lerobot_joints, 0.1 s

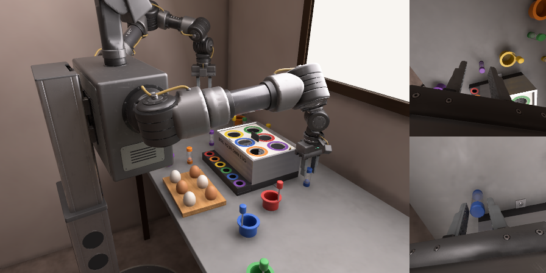R joints 99 17 -127 68 -61 20 58, 635 -243 865, 0 0 -100, -100 9 0, 35. L joints 128 36 -129 101 -70 26 24, 530 330 1046, 1 1 -100, 82 -58 0, 40. Torso joints 713. Base. Camera -162 -864 1459, 45 78 -43, 86 -51 -2
{"right_j1.pos": 99.3, "right_j2.pos": 17.2, "right_j3.pos": -126.5, "right_j4.pos": 67.9, "right_j5.pos": -61.4, "right_j6.pos": 20.4, "right_j7.pos": 58.1, "right_grip.pos": 32, "left_j1.pos": 128.3, "left_j2.pos": 36.5, "left_j3.pos": -129.2, "left_j4.pos": 101.3, "left_j5.pos": -70.2, "left_j6.pos": 26.2, "left_j7.pos": 23.7, "left_grip.pos": 36, "t1.pos": 712.9, "forward.pos": 0.0, "left.pos": 0.0, "turn_left.pos": 0.0}

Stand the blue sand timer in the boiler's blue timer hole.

{"right_j1.pos": 99.4, "right_j2.pos": 17.1, "right_j3.pos": -126.5, "right_j4.pos": 67.9, "right_j5.pos": -61.5, "right_j6.pos": 20.5, "right_j7.pos": 58.1, "right_grip.pos": 29, "left_j1.pos": 128.3, "left_j2.pos": 36.5, "left_j3.pos": -129.2, "left_j4.pos": 101.3, "left_j5.pos": -70.2, "left_j6.pos": 26.1, "left_j7.pos": 23.7, "left_grip.pos": 36, "t1.pos": 712.9, "forward.pos": 0.0, "left.pos": 0.0, "turn_left.pos": 0.0}
